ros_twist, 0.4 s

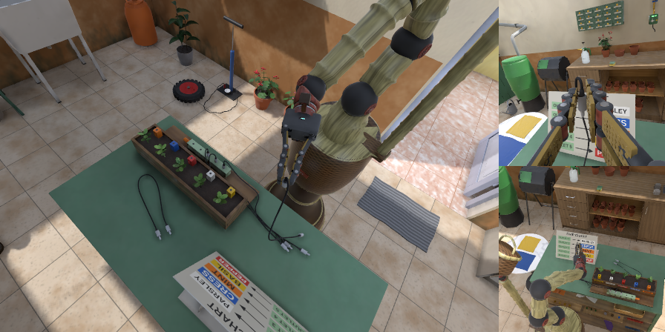R 566 73 462, 86 49 -15, 48 -87 -13, 13. Base. Camera 849 184 920, -43 -34 -84, -73 68 9

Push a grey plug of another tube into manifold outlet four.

twist: {linear: {x: -0.129, y: -0.074, z: -0.201}, angular: {x: 0.00, y: -0.11, z: -0.15}}
gripper: {position: 0.000}
cmd_vel: {linear: {x: 0.000, y: 0.000}, angular: {z: 0.000}}
